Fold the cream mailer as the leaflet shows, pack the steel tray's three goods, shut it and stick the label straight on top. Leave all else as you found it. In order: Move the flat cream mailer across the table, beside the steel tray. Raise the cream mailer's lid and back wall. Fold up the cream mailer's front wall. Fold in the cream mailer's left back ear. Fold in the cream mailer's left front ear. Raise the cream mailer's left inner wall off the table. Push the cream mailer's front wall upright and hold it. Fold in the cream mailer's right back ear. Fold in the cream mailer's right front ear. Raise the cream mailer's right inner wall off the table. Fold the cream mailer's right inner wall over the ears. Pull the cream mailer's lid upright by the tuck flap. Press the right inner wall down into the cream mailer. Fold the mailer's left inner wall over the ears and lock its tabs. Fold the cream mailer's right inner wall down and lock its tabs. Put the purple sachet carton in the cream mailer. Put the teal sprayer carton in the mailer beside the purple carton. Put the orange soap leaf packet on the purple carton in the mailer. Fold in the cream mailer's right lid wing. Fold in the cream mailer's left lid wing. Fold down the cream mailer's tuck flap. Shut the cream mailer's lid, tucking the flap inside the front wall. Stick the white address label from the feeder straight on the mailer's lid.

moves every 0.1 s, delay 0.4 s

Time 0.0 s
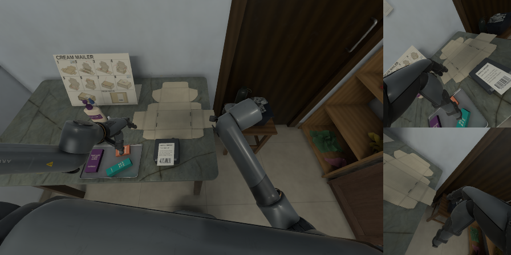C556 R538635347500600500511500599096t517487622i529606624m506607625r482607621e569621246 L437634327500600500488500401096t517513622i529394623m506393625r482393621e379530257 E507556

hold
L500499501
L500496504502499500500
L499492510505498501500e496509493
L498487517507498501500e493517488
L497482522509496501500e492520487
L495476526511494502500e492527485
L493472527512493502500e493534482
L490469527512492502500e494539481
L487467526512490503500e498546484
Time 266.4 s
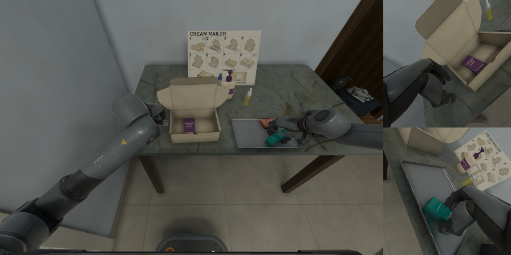C550 R597638357511599506449501586047t517515624i526578625m506578624r485579621e624538267 L469616351499600507486507401035t517479623i526428624m506427625r485427621e408607265 E500550

hold
Rt500506500i499495500m500495500r501494500
Rt500511500i499489500m500489500r501489500
Rt500512500i499488500m500488500r501488500
Rt500504500i500496500m500496500r501494500
Rt500503499i500499499
Rt501509498i500497499m500500499r500498499
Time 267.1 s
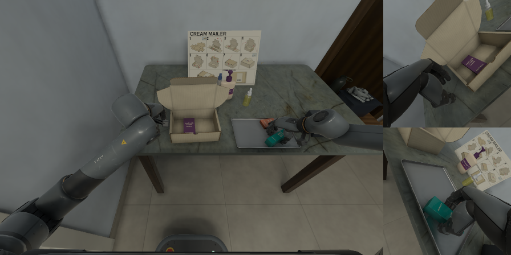C550 R597639358511599506449500586045t517516624i526577625m506577624r485577621e624538267 L469616351499600507486507401035t517479623i526428624m506427625r485427621e408607265 E500550

Rt501513497i500494499m500498499
hold
Rt501513497i499492498m500496499
hold
Rm500496499
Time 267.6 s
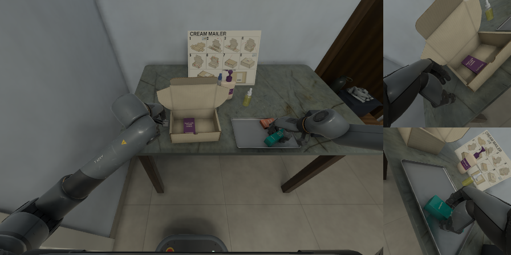C550 R597639358511599506449501586029t517524623i526569625m506569624r486568621e624538267 L469616351499600507486507401035t517479623i526428624m506427625r485427621e408607265 E500550

hold
hold
R500487500
R499474501500498500500
R494472503500490500500
R490477504500482500500
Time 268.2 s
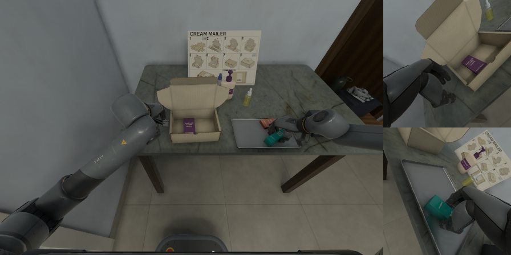C550 R597639358511599506449500586027t517525623i525568625m506569624r486568621e624538267 L469616351499600507486507401035t517479623i526428624m506427625r485427621e408607265 E500550

R487481507500477500500
R485483509499473500500
R482483509499471500500
R479483509500472501500
R476485507500473501500
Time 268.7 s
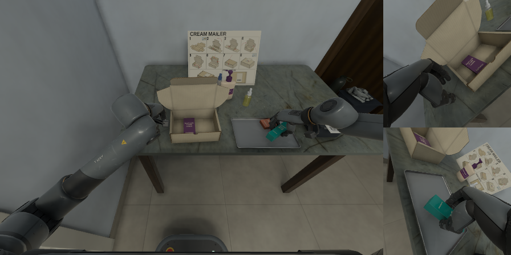C550 R595628359510599508437500578027t517525623i525568625m506568624r486568621e624535265 L469616351499600507486507401035t517479623i526428624m506427625r485427621e408607265 E500550

R472489506500476500500
R464493505500483500500e488498522
R457497503500489500500e488499521
R451498502500491500500e488499519
R449499502500491500500
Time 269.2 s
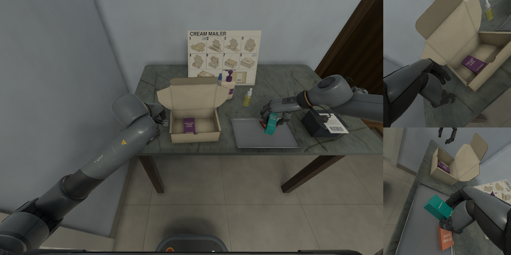C550 R582618363504599512405500531027t517525623i525568625m506568624r486568621e620538276 L469616351499600507486507401035t517479623i526428624m506427625r485427621e408607265 E500550

R447499502500491500500
R448499502500492500500t500513497
R447498502500491500500
R449499503500491500500
R450499504500493501500
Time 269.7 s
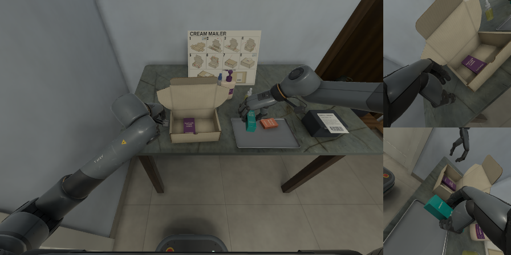C550 R559617365502599512401500510027t517525623i525568625m506568624r486568621e614537285 L469615351499600507486507401035t517479623i526428624m506427625r485427621e408607265 E500550

R454500506500495501500
R457501509
R463502510
R478501506501500500500
R493500502
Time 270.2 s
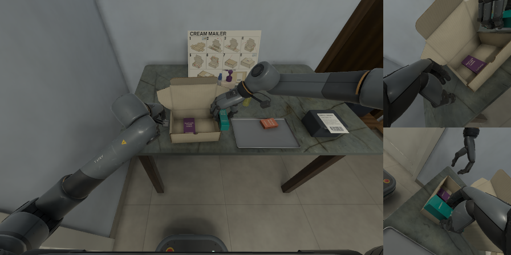C550 R528617366500599511400500494027t517525623i525568624m506569624r486568621e599540301 L469616351499600507486507401035t517479623i526428624m506427625r485427621e408607265 E500550

hold
hold
hold
hold
R500510500
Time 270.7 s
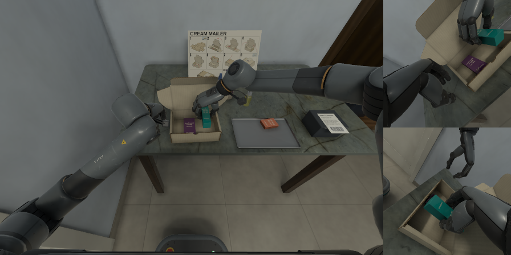C550 R516617370500599512400501492027t517525623i525568624m506569624r486568621e592541305 L469616351499600507486507401035t517479623i526428624m506427625r485427621e408607265 E500550

R500521500
R500526500
R500526500
R500525500
R499523500
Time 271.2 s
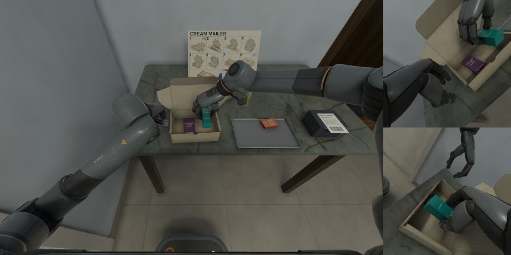C550 R516620370499599512400500492027t517525623i525568624m506569624r486568621e591544306 L469615351499600507486507401035t517479623i526428624m506427625r485427621e408607265 E500550

R500518502
R500515503
R500511505
R499508505
R499504503
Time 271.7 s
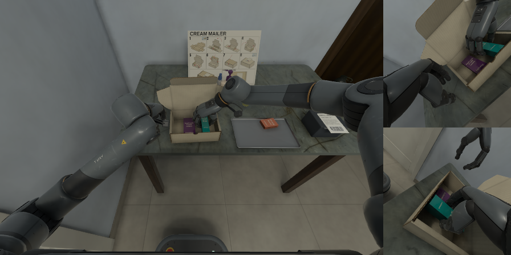C550 R516633370499599512400500492027t517525623i525568624m506569624r486568621e589551307 L469616351499600507486507401035t517479623i526428624m506427625r485427621e408607265 E500550

hold
hold
R500500500t501510498i500495499m500498500r500499500
Rt500503500i500498500m500499500
Rt500499500i500501500m500501500r500501500
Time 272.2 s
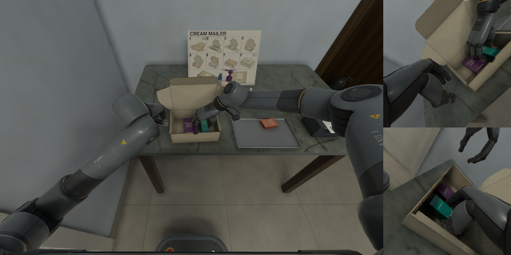C550 R515639372499599512400500492027t517525623i525568624m506568624r486568621e587555308 L469616351499600507486507401035t517479623i526428624m506427625r485427621e408607265 E500550

Rt500499500i500501500m500501500r500501500
Rt500499500i500502500m500502500r500502500
Rt500498500i500502500m500503500r500503500
Rt500494500i501505500m500507500r499507500
Rt500493500i501506500m500509500r499507500
Rt500495500m500509500
Ri500503500
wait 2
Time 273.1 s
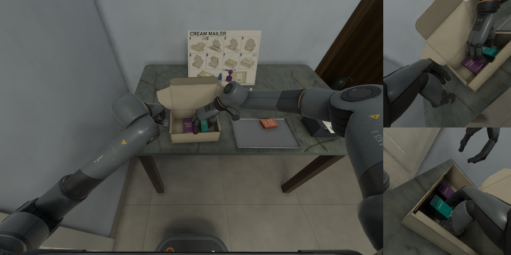C550 R515639372499599512400500492035t517521624i526572625m506572624r485573621e587555308 L469616351499600507486507401035t517479623i526428624m506427625r485427621e408607265 E500550

hold
Rm500499500
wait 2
R500489497t500495500i501506500m500504500r499506500
R501477494m500503500
R501469492
R501467490i500501500
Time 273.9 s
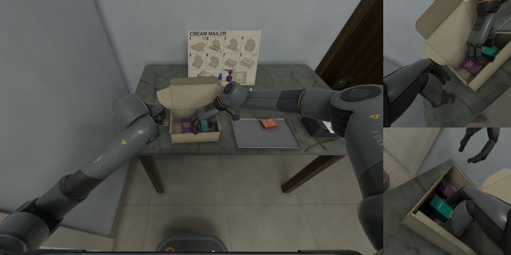C550 R515639372499599512400500492047t516516624i526577625m506580624r485577621e587555308 L469616351499600507486507401035t517479623i526428624m506427625r485427621e408607265 E500550

R501465489e509472494
R505467488
R523478492501498500500
R543492497502496501500
R554500499503495501500
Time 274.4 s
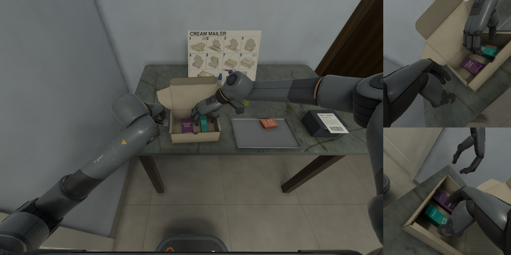C550 R516625368499599512400500492056t516511624i527583625m506583624r484583621e591546306 L469616351499600507486507401035t517479623i526428624m506427625r485427621e408607265 E500550

R555501501503495500500
R552503504502496500500
R551505507502497500500
R550508510
R552509513501499500500
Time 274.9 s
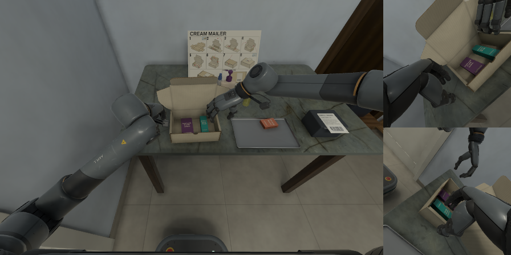C550 R534617366498599517401500487056t516511624i527583625m506583624r484583621e603540298 L469616351499600507486507401035t517479623i526428624m506427625r485427621e407607265 E500550

R551509513501499500500
R551510512501499500500
R549509512501498500500
R550509513
R550510513500499499500
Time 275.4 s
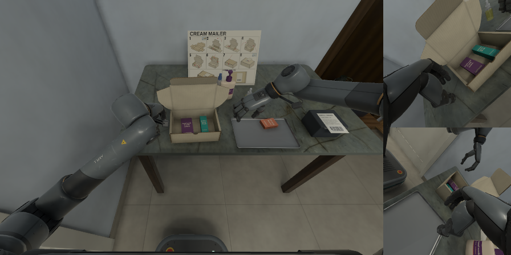C550 R563620371496598520402500482056t516511624i527583625m506583624r484583621e610544291 L469616351499600507486507401035t517479623i526428624m506427625r485427621e408607265 E500550

R548510513501499499500
R528506508
R509502502
hold
R499499500
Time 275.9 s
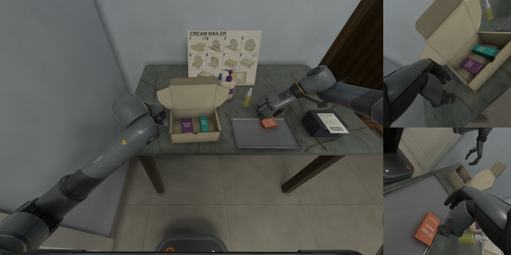C550 R593626379495598522402499479056t516511624i527583625m506583624r484583621e605556296 L469616351499600507486507401035t517479623i526428624m506427625r485427621e408607265 E500550

Rt500497500i500502500m500503500r500502500
R500502500t500492500i501508500m500508500r499508500
R500505500t500487500i501513500m500513500r499513500
R499507499t501488500i501512500m500512500r499512500
R499508499
